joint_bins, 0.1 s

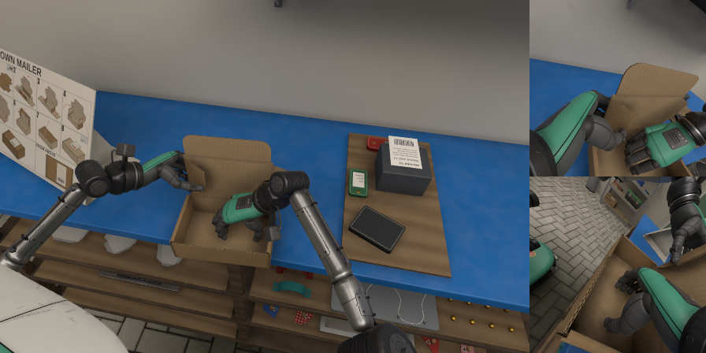R joints 61 30 -47 85 84 -81 -55, 534 -69 817, 1 1 -100, -4 100 1, 61, tips 14 8 124, 21 83 125, 4 84 125, -13 84 121, -28 87 109. L joints 44 32 -30 105 55 -53 59, 591 29 925, 3 -82 -57, -100 -4 1, 23, tips 14 -31 123, 21 -68 125, 4 -70 124, -13 -67 122, -28 -69 109. Torso joints 190. Base. Camera 117 -210 1513, 65 13 -74, 19 -98 0

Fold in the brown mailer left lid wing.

128 128 128 128 128 128 128 157 128 128 128 128 128 128 128 128 128 128 128 128 128 128 128 128 127 127 127 127 128 128 49 128 126 127 128 129 127 128 129 128 128 128 128 128 129 128 128 128 128 128
